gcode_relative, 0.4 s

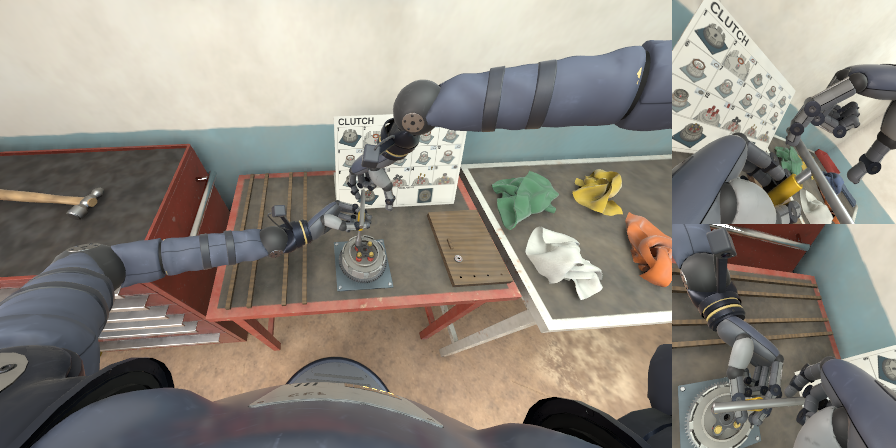R 485 -46 1062, -19 -25 -95, 55 77 -31, 47, tips 15 4 124, 15 89 124, 6 44 74, -10 41 66, -22 39 60. L 467 -35 1002, -20 -98 0, -98 20 1, 4, tips 16 -38 124, 22 -57 125, 4 -57 126, -9 -31 82, -21 -39 59. Base. Camera 123 6 1471, 58 5 -82, 8 -100 0

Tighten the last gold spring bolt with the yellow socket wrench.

T1 G91 G1 X-26.6 Y-48.8 Z-0.3 A0.2 B0.0 C13.5 S47.4
T1 M100 (index) 0.7 1.0 0.5
T2 G91 G1 X0.0 Y0.0 Z0.0 A0.0 B0.0 C0.0 S3.3
T2 M100 (index) -1.4 2.1 -0.2
